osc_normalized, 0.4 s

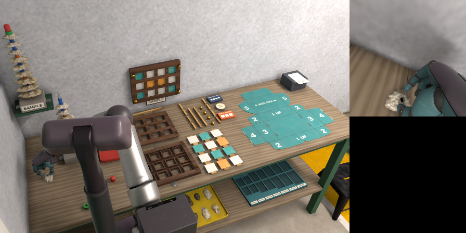R 560 340 33, 0 0 -100, 28 96 0, 15, tips 15 26 124, 16 67 125, 6 43 75, -10 40 66, -22 39 60. Base. Camera -525 164 1152, 71 -30 -64, -38 -92 1

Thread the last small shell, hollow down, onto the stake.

[0.010, 0.000, -0.013, 0.000, 0.000, 0.000, 0.68, 0.000, 0.000, 0.000, 0.000, 0.000, 0.000, 0.000, 0.000, 0.000, 0.000, 0.000, 0.000, 0.000, 0.000, 0.000, 0.000, 0.000, 0.000]
